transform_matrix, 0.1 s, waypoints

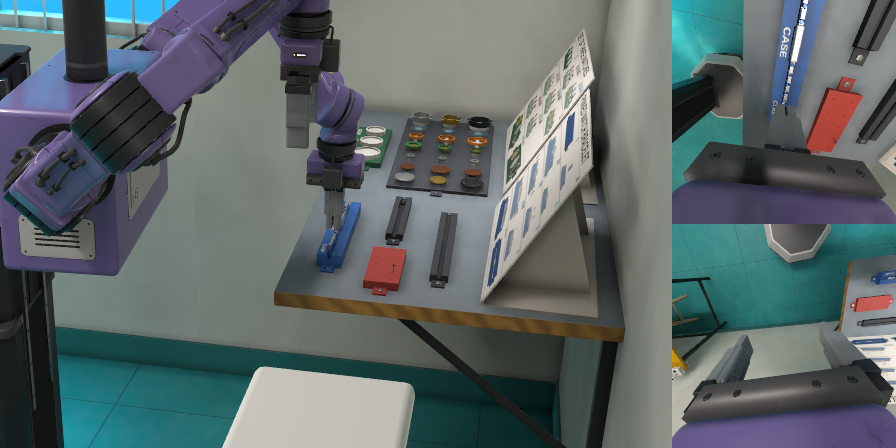R 387 -173 391, 0 0 -100, 0 100 0, 94. L 404 251 72, 0 0 -100, 100 -8 0, 2. Base. Camera 530 -1562 868, -6 91 -40, 100 8 3
right matrix: -1.000 0.000 -0.001 0.387 0.000 1.000 0.001 -0.173 0.001 0.001 -1.000 0.391; gripper: 0.094
left matrix: 0.076 0.997 0.000 0.404 0.997 -0.076 0.000 0.251 0.000 0.000 -1.000 0.072; gripper: 0.002
base: 0.000 0.000 0.000

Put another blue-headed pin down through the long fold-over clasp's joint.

right matrix: -1.000 0.001 0.000 0.386 0.001 1.000 0.001 -0.173 0.000 0.001 -1.000 0.391
left matrix: 0.071 0.997 0.003 0.404 0.997 -0.071 0.001 0.252 0.001 0.003 -1.000 0.066; gripper: 0.000
base: 0.000 0.000 -0.001
